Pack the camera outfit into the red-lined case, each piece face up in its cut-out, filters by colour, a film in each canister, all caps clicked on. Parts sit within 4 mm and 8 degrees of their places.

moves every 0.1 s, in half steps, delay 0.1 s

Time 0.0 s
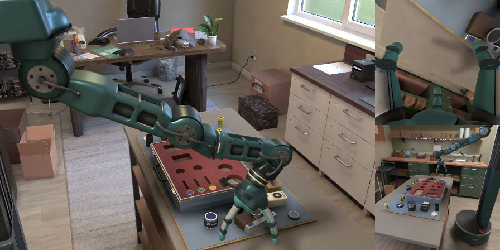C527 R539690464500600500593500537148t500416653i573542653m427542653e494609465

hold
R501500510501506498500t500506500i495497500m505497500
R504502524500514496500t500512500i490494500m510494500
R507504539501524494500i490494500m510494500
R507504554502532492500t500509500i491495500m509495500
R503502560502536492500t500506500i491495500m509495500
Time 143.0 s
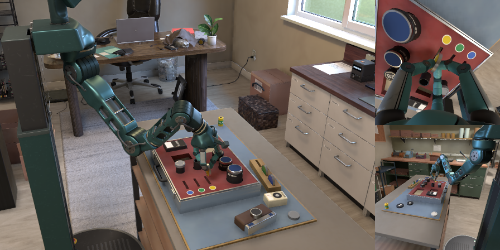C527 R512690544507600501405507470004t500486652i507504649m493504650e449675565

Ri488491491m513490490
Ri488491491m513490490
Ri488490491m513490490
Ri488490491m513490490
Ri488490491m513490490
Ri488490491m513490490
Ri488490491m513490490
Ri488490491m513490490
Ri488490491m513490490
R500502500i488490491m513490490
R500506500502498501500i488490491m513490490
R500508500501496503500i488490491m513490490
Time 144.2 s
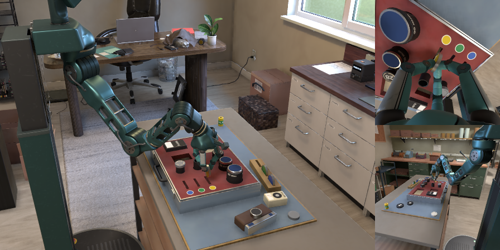C527 R513690544507600501405507470004t500486652i507504649m493504650e449675565

R501506498499496502500i488490491m513490490
R501506498499498502500i488490491m513489490
R500506500i488490491m513489490
R500508500i488490491m513489490
R500512500i488490491m512489490
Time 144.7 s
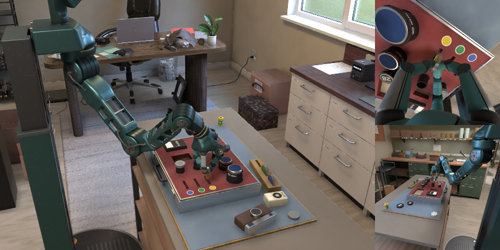C527 R513692543505600502406505468004t500486652i507504649m493504650e449675565

R500514500i488490491m512489490
R499518502i488490491m512489490
R499520502i488490491m512489490
R500520500i488490491m512489490
R500514500i489490491m512489490
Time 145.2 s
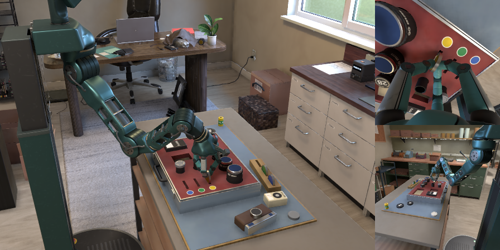C527 R513697543505600502405505468004t500486652i507504649m493504650e447677566

Ri489489491m512489490
Ri489489491m512489490
Ri489489491m512489490
Ri489489491m512489490
Ri489489491m512489490
Ri489490492m512490491
Rt500508496i495495496m506495496
Rt500499500i500500501m500500501
Ri501501500m499501500
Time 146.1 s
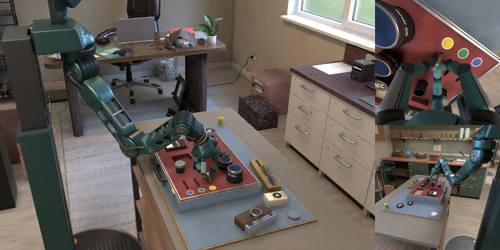C527 R513698543505600502405505468004t500486652i507504650m493504650e446678566

Rt500499500i501501500m499501500
Rt500499499i502501499m498501499
Rt500497500i503502500m497502500
Rt500497500i504502500m496502500
Rt500497500
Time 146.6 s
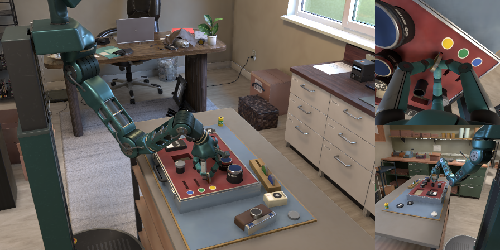C527 R513698543505600502405505468010t500482652i509505650m491505650e447678566

Rt500499500i504502501m495503501
Ri504503502m495503502
Ri504503502
Rm497502501
Ri502501501
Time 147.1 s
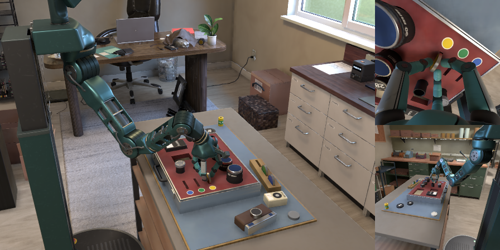C527 R513698543505600502405505468020t500480652i515509651m484509652e447678566

hold
Rt500499500i502501500m499501500
R500492500t500494500i506504500m494503500
R501480503t500492500i507504500m493504500
R503464514500498500500t500494500
R506450532500496500500
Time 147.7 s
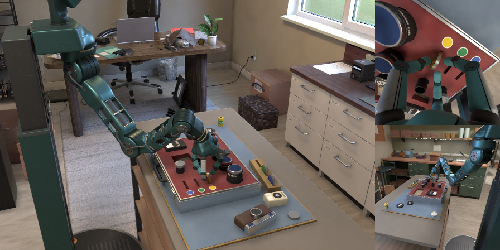C527 R513694544505600502406505467037t500473652i523513652m477513652e448676566

R511450556497494501500
R515464577499492502500
R519480593499490502500
R519496600499490502500
R519506605500490500500
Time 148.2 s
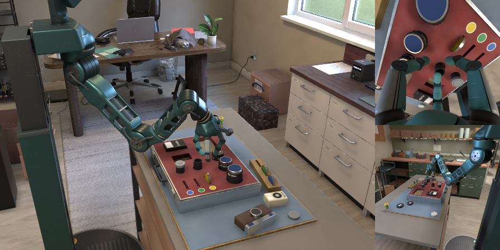C527 R516686562504600500408504461039t500472652i524514652m476514652e453675572

R520508603500490500500
R519508605500490500500
R519508605501490503500
R520508603499490502500
R520508603500490500500
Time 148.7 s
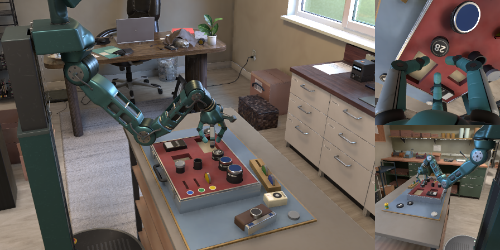C527 R522689593503600500413502452039t500472652i524514652m476514652e457676590

R520510603500488500500
R520508603500488500500
R520508603500490500500
R521508604500490500500
R520508603500490500500
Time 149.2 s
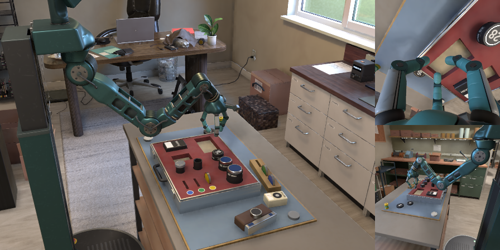C527 R527691618502600500417502444039t500472652i524514652m476514652e459674602

R520508603502490501500
R520508603502488501500
R520508603500488500500
R520508603500490500500
R519508605500490500500
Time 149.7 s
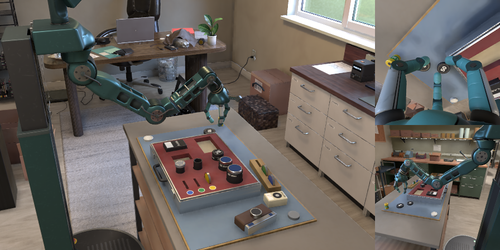C527 R533693649500600500424500435039t500472652i524514652m476514652e463665619

R520508603501490498500
R519510600501490498500
R518512595500490500500
R518514583500492500500
R514514562501494498500
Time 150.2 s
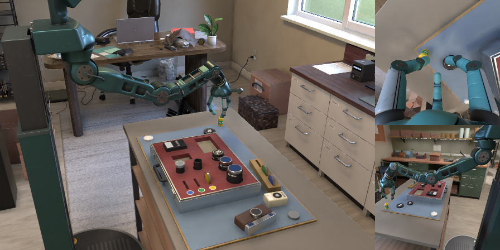C527 R537697675499600499430499428039t500472652i524514652m476514652e468649633

R508512537503496499500
R505508519
hold
hold
hold
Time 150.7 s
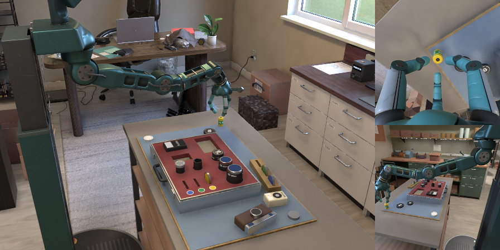C527 R538698681500600500432500427039t500472652i524514652m476514652e469643636

hold
R501502498
R501512498
R501524498
R501528498
R500524500
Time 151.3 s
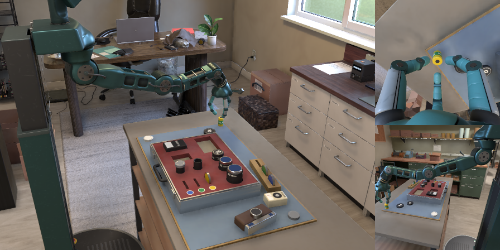C527 R539702681500600500432500427039t500472652i524514652m476514652e469644636

R500520500499500497500
R500516500
R500510500
hold
hold
